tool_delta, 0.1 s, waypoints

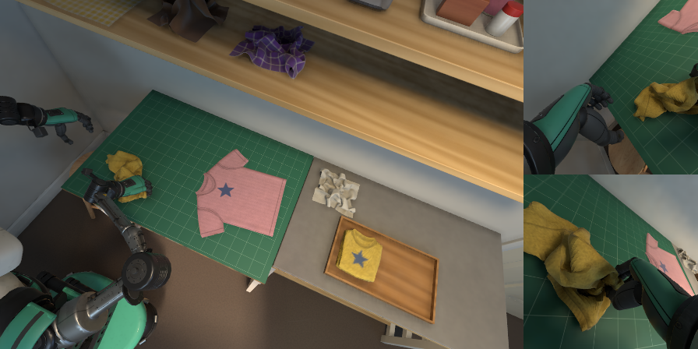R -378 992 436, -1 100 0, 66 0 75, 2, tips 18 48 118, 21 65 125, 4 65 124, -13 62 122, -27 64 109. L -567 822 574, 1 100 -1, -62 0 -79, 60, tips 15 -9 124, 21 -84 125, 4 -84 125, -13 -85 122, -28 -87 109. Base. Camera 1007, 10 87 48, 99 -12 0

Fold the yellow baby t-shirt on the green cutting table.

R500497502501500500498t502519489i499479493m500490497r500498500l500500500 L500500501500499501499t500500500i500500500m500500500r500500500 B500500500
